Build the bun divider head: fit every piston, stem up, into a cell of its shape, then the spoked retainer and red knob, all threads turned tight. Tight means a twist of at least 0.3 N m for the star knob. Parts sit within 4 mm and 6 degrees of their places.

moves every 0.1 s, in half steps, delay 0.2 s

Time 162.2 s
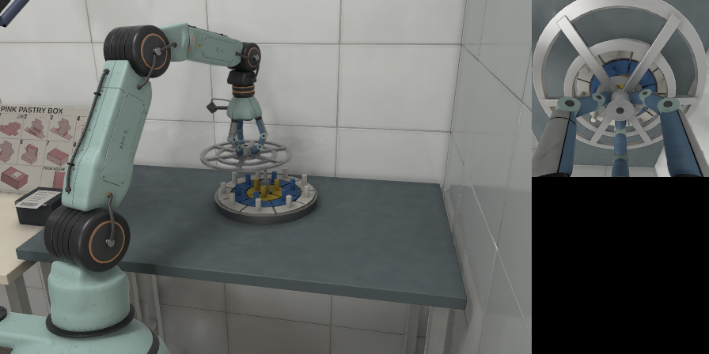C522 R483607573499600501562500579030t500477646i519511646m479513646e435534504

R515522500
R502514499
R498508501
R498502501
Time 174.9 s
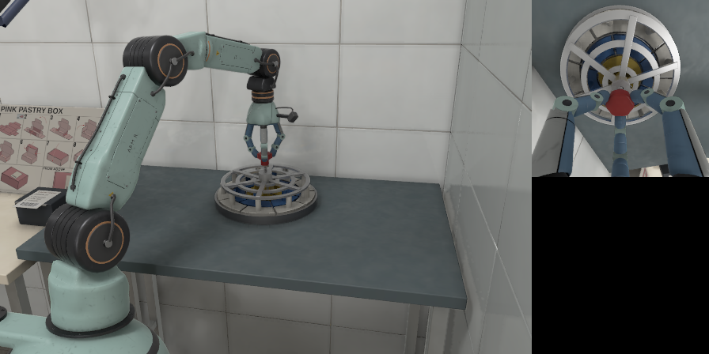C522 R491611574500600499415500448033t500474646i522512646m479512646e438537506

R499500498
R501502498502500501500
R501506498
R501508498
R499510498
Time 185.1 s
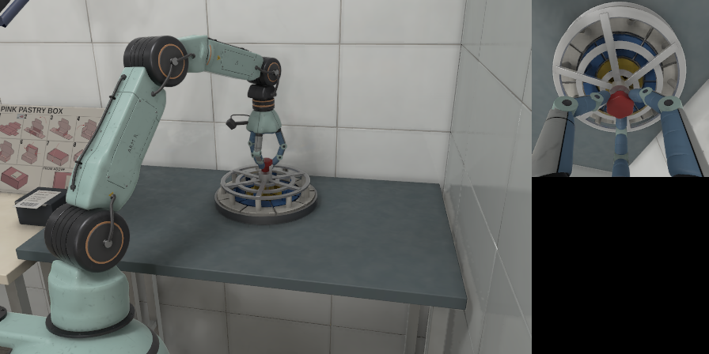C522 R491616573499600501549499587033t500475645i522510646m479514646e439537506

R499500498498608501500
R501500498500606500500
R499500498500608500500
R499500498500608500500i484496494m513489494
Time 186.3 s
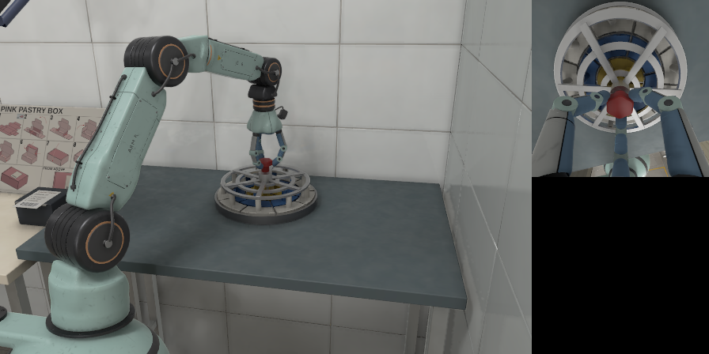C522 R491617573499600501523501403033t500475645i522509646m479514646e439537506

R498500499500598500500
R498500499500560500500
R498500501500522500500
hold
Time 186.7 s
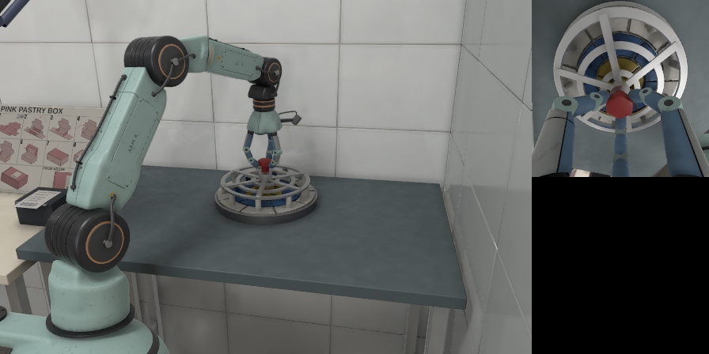C522 R491617573500600501459500409033t500475645i521509646m479513647e439537506

hold
R498500501500494500500t500506498i489497496m511493496
R498500501500488500500t500502500i496499499m504498499
R498500501500472500500t500499500i501500500m499501500
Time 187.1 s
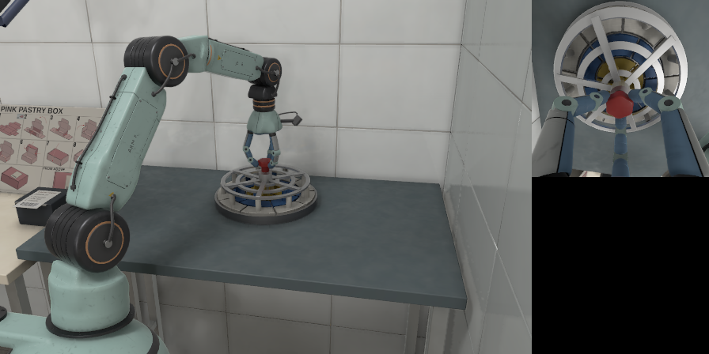C522 R491617573500600501458501409033t500475645i521510646m478513647e439537506

R498500501500452500500t500497500i503502500m497502500
R498500501500426500500t500495500i504502500m496502500
R500500500500404500500
R500500500500394500500t500499500
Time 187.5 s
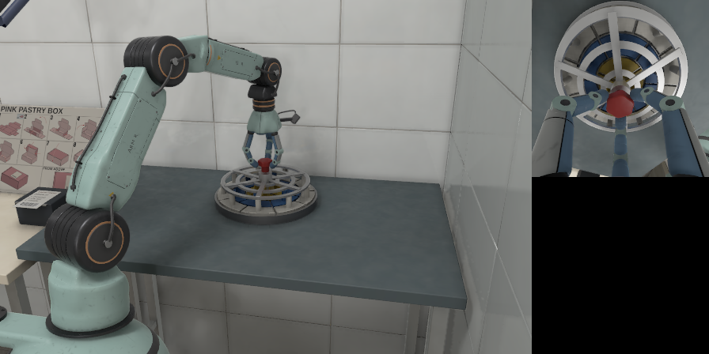C522 R491617573499600501491501400040t500471646i525512647m476515647e439537506

R500500500500394500500i502503500m498501500
R500500500500394500500t500500501
R500500500500394500500t500499501i501503500
R500500500500394500500
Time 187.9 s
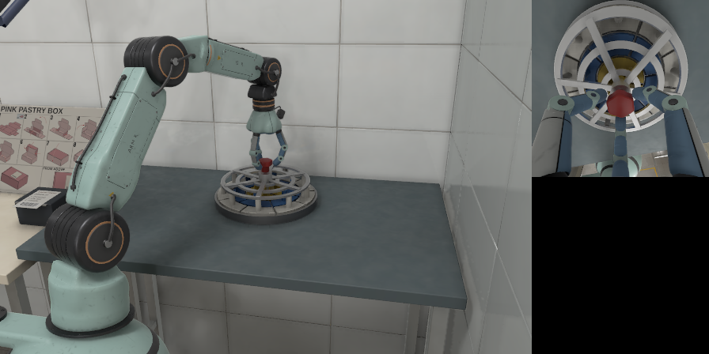C522 R491616573499600500565501424045t500470646i527514647m473516647e439537506

R500500500502394499500t500499500
R500500500502394499500i500501500
R500498500500396500500
R500498500500394500500
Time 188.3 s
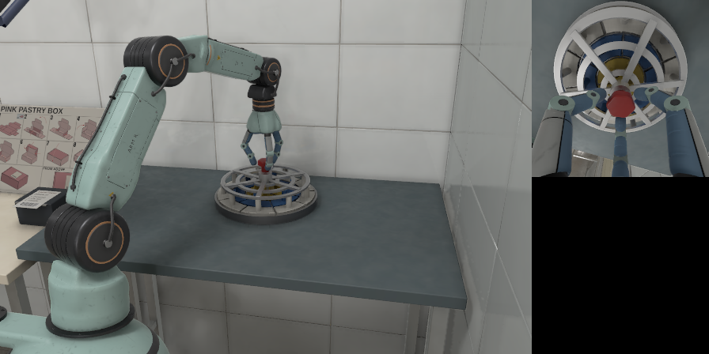C522 R491617573500600501600500494047t500468647i528515647m473516647e439537506

R500500500500392500500
R500500500500394500500
R500500500500394500500
R500500500500392500500
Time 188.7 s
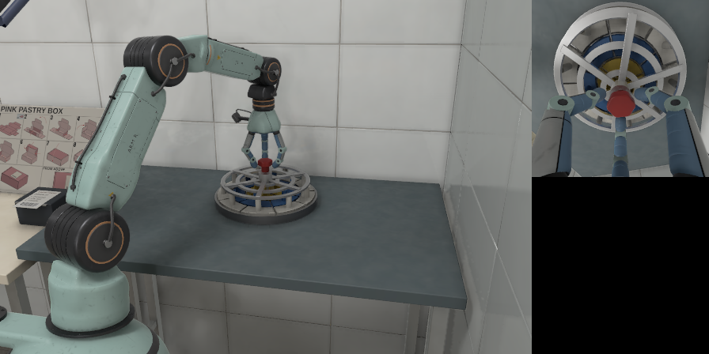C522 R491616573499600501575500566047t500468647i527516647m473516647e439537506

R500500500500392500500
R500500500500394500500
R500500500500396500500
R500500500500396500500
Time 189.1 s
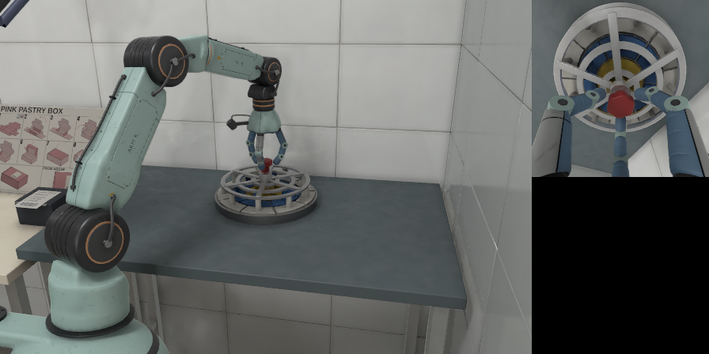C522 R491616573499600501504499600047t500468647i527516647m473516647e439537506

R500500500500394500500
R500500500502392499500
R500500500502394499500
R500500500499394498500
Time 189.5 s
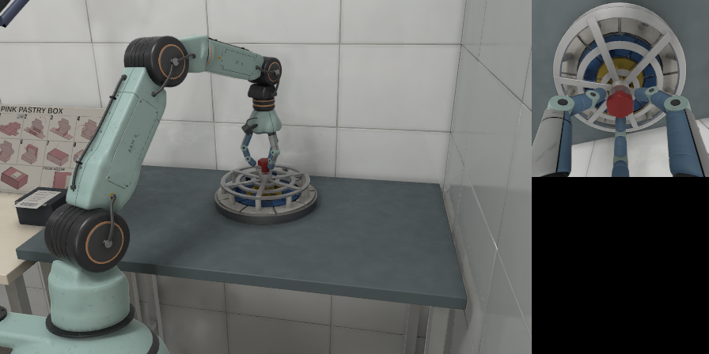C522 R491616573499600501432499573047t500468647i527516647m473516647e439537506

R500500500499392498500
R500500500500392500500
R500498500500394500500
R500500500500392500500
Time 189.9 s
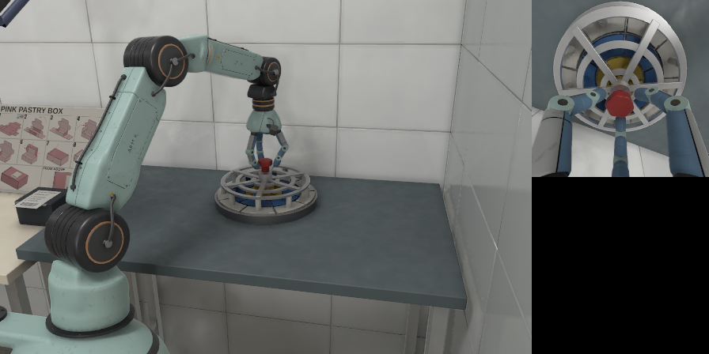C522 R491616573500600500400500503047t500468647i527516647m473516647e439537506

R500500500500402500500
R500500500500440500500
hold
R500500500500496500500
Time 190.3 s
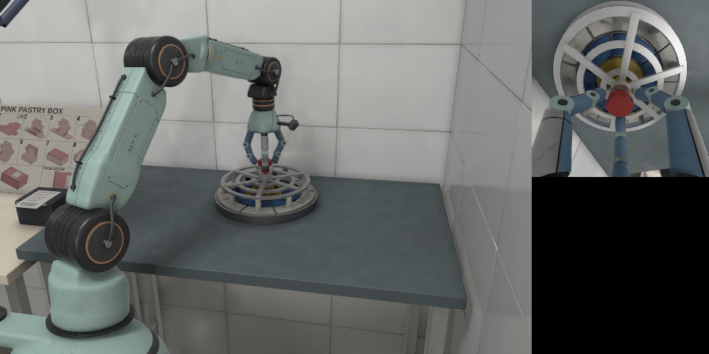C522 R491616573500600500420500441047t500468647i527516647m473516647e439537506

hold
hold
R500500500500506500500t500505500i496497500m505497500
R500500500500512500500
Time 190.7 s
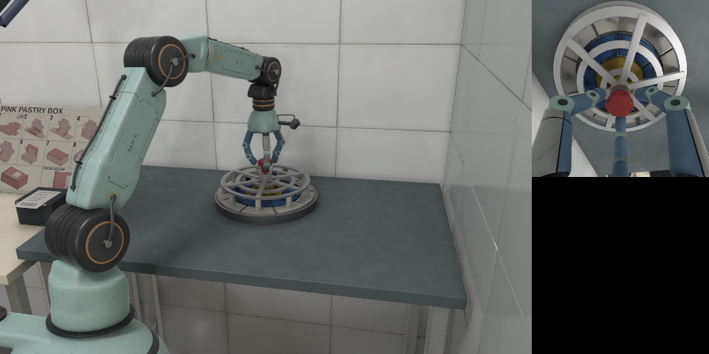C522 R491616573500600500421500439047t500468647i527516647m473516647e439537506

R500500500500528500500t500505500i495498500m505497500
R500500500500548500500t500505500i495498500m505496500
R500500500500574500500t500501500i495498500m505497500
R500500500500594500500i495497500m501499500
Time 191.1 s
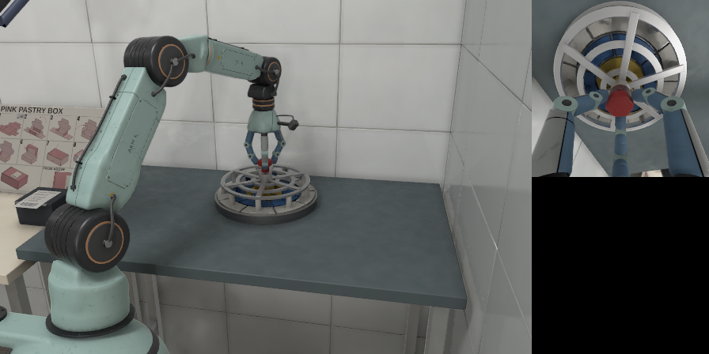C522 R491616573499600500410500457036t500473647i522513647m478513647e439537506

R500500500500604500500t500505498i495497498m506496497
R502500499500606500500t500510496i491495495m511493494
R502502499500608500500t500514495i486492493m516490492
R501500498500606500500
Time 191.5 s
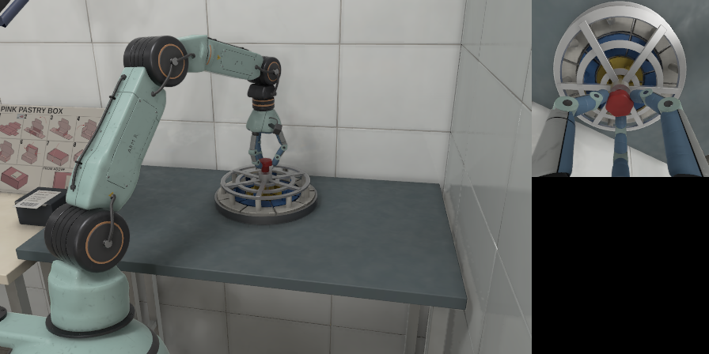C522 R491616573499600501404499530034t500474647i521512647m479513647e439537506

R499500498500608500500t500511496m514489493
R499500498500608500500
R499500498500604500500
R499500498499604502500
